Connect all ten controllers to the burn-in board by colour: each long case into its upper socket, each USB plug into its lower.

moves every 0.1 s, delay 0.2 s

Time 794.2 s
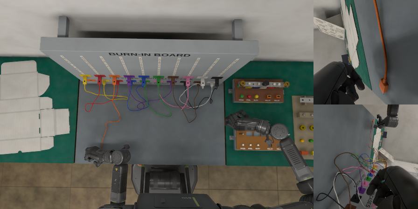C582 R597782273466559574409500458016t517525606i517569608m507544574r490540566l479539560e657729180 L418814211444559442572500430018t517476606i517430608m506456574r490460566l479461560e458782144

L497503499
hold
hold
L500506501500499500500t500499500i500501500
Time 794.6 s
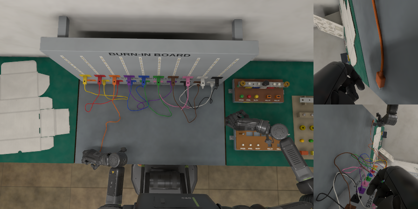C582 R597782273466559574409500458016t517525606i517569608m507544574r490540566l479539560e657729180 L415817208444559442572500430018t517476606i517430608m506456574r490460566l479461560e454781141

L500512501500498500500t501495499i501505499m500500499r500500499l500500499
L499515501t500498500i500502500m501500500r500500499
L499512501t500496499i500504499m500500499
L499507501t501490497i502509497m500500497r500500497l500499498
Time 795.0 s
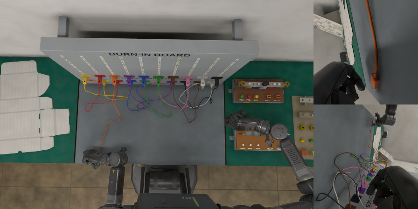C582 R597782273466559574409500458016t517525606i517569608m507544574r490540566l479539560e657729180 L415819208444559441573500431014t517474606i517433607m506456574r490460566l479461559e455781142

Lt500501500i500501500m499500500r500500501l500500501
Lt500503501i499497501
Lm500500502
Lt500502501
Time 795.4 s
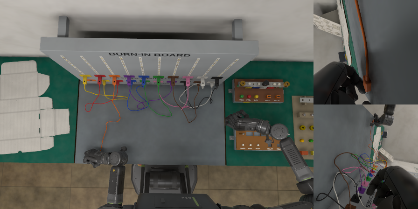C582 R597782273466559574409500458016t517525606i517569608m507544574r490540566l479539560e657729180 L415822208445559441573500432008t517470605i518437606m506457573r490460565l478461559e456781142

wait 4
L502501504
L506501508
L509500512
L510500512
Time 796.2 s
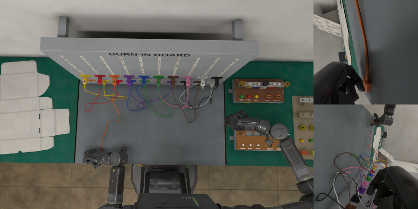C582 R597782273466559574409500458016t517525606i517569608m507544574r490540566l479539560e657729180 L416822208445559441573500432013t517473606i517433607m506457574r490460566l478461560e456781142

L509500512
L509500511
L509501511
L509501511
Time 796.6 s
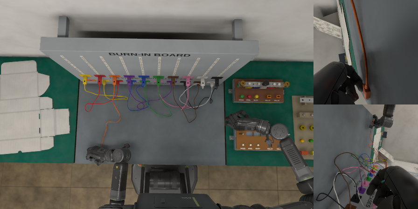C582 R597782273466559574409500458016t517525606i517569608m507544574r490540566l479539560e657729180 L419822212445559441573500432013t517473606i517433607m506457574r490460566l478461560e458783146

L507501510
L505501508
L501501502
L497501498
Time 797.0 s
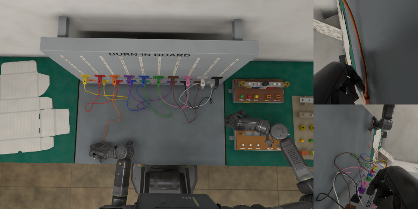C582 R597782273466559574409500458016t517525606i517569608m507544574r490540566l479539560e657729180 L423822216445559441573500432013t516473606i517433607m506457574r490460566l478461560e460785151

Lt502500500
Li500500501
hold
Lt502501501
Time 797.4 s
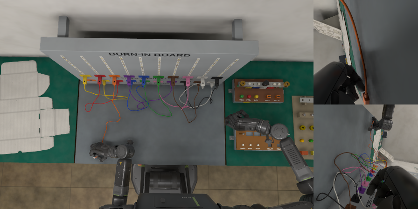C582 R597782273466559574409500458016t517525606i517569608m507544574r490540566l479539560e657729180 L423822216445559441573500432013t516473606i517433607m506457574r490460566l478461560e460785151

L498501500
Lt501496501i501505500
hold
Li501505500
Lt501497500i501505500
Li500505500
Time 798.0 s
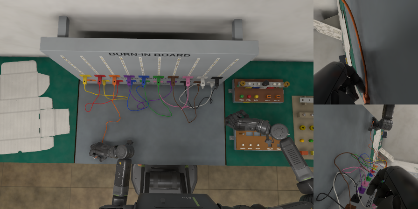C582 R597782273466559574409500458016t517525606i517569608m507544574r490540566l479539560e657729180 L423822216445559441573500432009t517470606i518436608m506457574r490460566l478461560e460785150

Lt500498500i500505500
Li500501500
Lt501499499i501502499r500500499l501500499
Lt501497498i501505497m500500497r500500497l501500497
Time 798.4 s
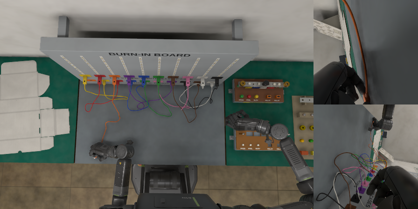C582 R597782273466559574409500458016t517525606i517569608m507544574r490540566l479539560e657729180 L423822216444559441573500432005t517468607i518440608m506457574r490460566l478461560e460785150

Lt501495497i501507496
Lm500500497r500500497l501500497
L499501500t501494498i501507497m500500497r500500497l501500497
Lm500500497r500500497
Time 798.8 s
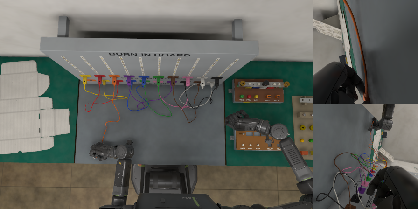C582 R597782273466559574409500458016t517525606i517569608m507544574r490540566l479539560e657729180 L423822216445559441573500432004t517467606i518440607m506457571r490460564l479461557e460785150

Lm500500497r500500497l500500498
Lm500500497r500500497l500500498
hold
Lm500500497r500499498l500499498
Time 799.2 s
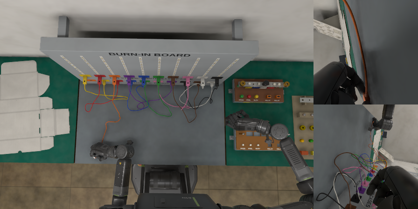C582 R597782273466559574409500458016t517525606i517569608m507544574r490540566l479539560e657729180 L423822216445559441573500432004t517467606i518440607m506456568r490460560l479461554e460785150

hold
hold
L499495500t501490495i502512494m500499499r499498499l500499499
L499487500t502484491i503517490
